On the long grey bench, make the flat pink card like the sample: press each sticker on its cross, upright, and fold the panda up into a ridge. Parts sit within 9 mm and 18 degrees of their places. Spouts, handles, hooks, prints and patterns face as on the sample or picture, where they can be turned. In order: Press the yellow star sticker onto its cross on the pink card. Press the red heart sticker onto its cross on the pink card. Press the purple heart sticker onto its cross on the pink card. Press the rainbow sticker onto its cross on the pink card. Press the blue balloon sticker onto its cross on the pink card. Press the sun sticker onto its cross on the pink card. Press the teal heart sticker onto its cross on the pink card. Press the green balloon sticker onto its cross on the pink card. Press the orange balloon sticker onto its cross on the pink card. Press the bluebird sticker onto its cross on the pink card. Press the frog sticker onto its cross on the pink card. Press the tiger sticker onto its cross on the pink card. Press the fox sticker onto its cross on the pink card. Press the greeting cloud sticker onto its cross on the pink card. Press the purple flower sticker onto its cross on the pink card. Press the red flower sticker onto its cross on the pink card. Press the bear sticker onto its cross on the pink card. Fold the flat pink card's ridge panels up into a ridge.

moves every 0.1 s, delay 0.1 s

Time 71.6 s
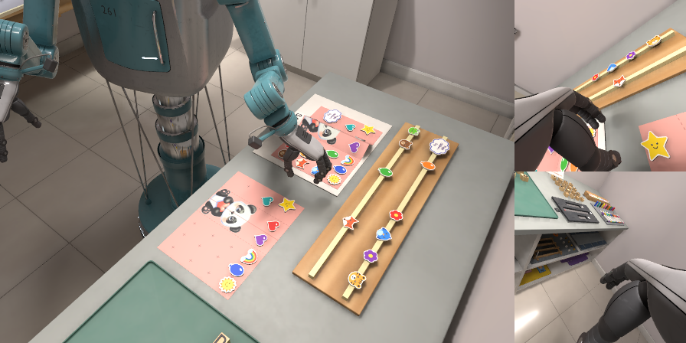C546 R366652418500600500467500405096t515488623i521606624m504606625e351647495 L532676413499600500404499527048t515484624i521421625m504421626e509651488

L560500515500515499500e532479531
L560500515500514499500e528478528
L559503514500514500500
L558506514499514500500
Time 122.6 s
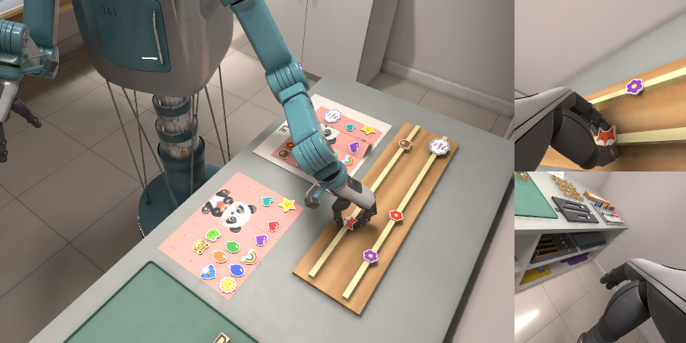C546 R366652418500600500467500405096t515488623i521606624m504606625e351647495 L555686385500600500400500509025t515477624i521440626m504433626e520642461

Li500506499
Lt501494499i500505498m501503499
L499500500t501492499i499505498m501504499
hold
L499498500t500494499m500503499
L499496500t500495499
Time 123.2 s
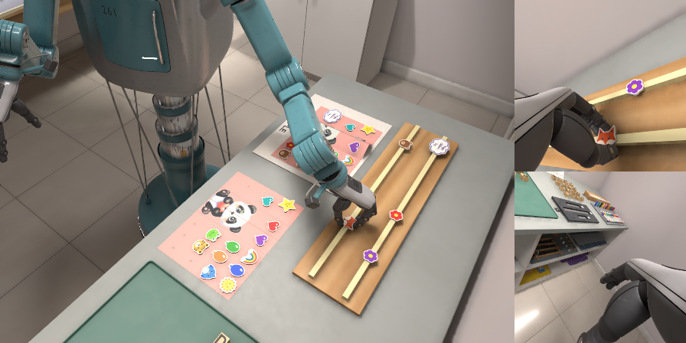C546 R366652418500600500467500405096t515488623i521606624m504606625e351647495 L555686385500600500400500509023t515476625i521442626m504434626e520642461

L500492500
L495487499t501495499m500502499
L485481496
L470480492e494500491
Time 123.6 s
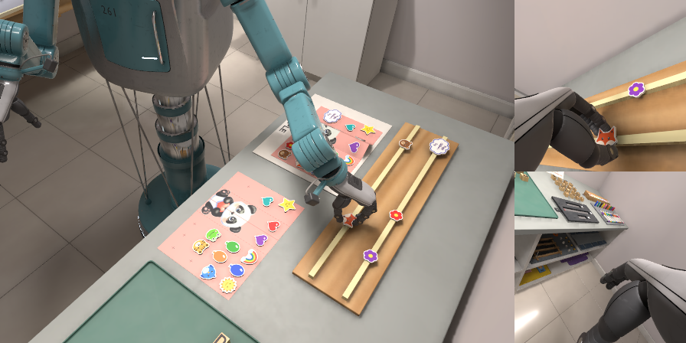C546 R366652418500600500467500405096t515488623i521606624m504606625e351647495 L554683385500600500400500509023t514477625i521443626m504435626e521642460

L454483489
L442489486
L436495485t501493499
L434499484t501494499i500504499
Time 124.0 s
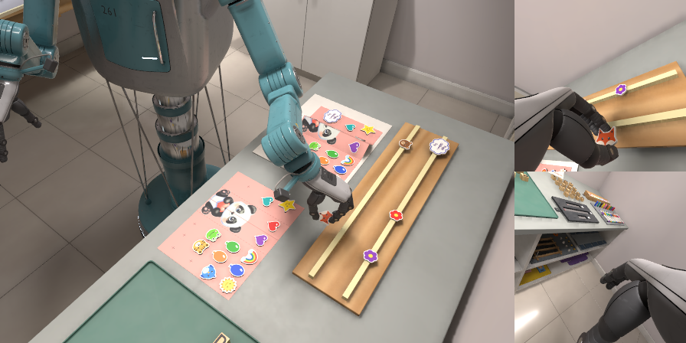C546 R366652418500600500467500405096t515488623i521606624m504606625e351647495 L536676381500600500400500509023t515477625i521443626m504435625e514643455

L434501484
L434501484
L434500484e462495479
L434503484
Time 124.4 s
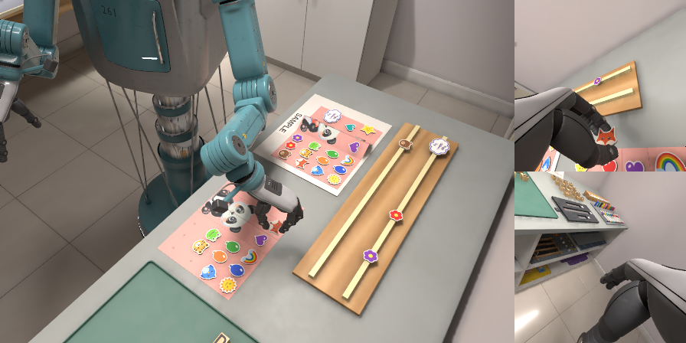C546 R366652418500600500467500405096t515488623i521606624m504606625e351647495 L508676374501600500400501508023t515477625i521443626m504435625e498644447

L435510484
L437519485
L442527487t501493499i499505498
L453528489
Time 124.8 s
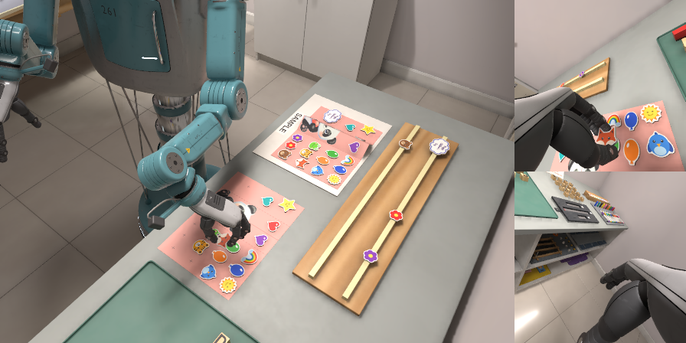C546 R366652418500600500467500405096t515488623i521606624m504606625e351647495 L480680368501600500400501508023t515477625i521443626m504435625e480640439

L468523493
L482515496500501501500
L493507499
Lt501494499i500504499
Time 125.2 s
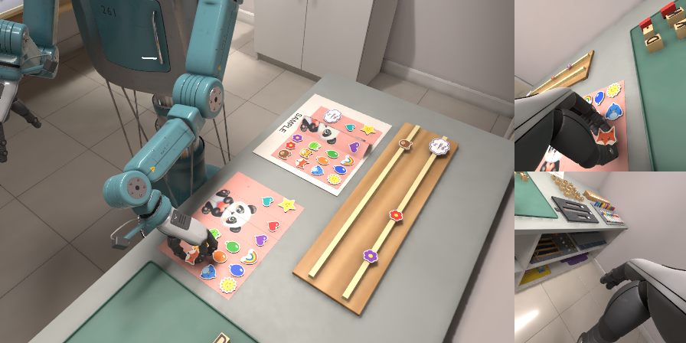C546 R366652418500600500467500405096t515488623i521606624m504606625e351647495 L465690365500600500400500509023t515477625i521443626m504435625e468634434

hold
hold
hold
L501500499
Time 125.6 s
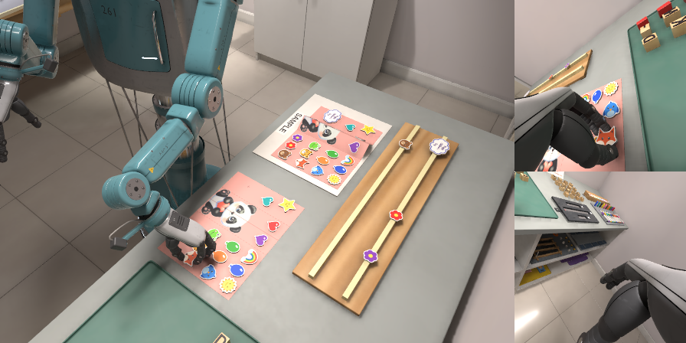C546 R366652418500600500467500405096t515488623i521606624m504606625e351647495 L465690365500600500400500509023t515477625i521443626m504435625e468634434

L502500498
hold
L501500499
hold
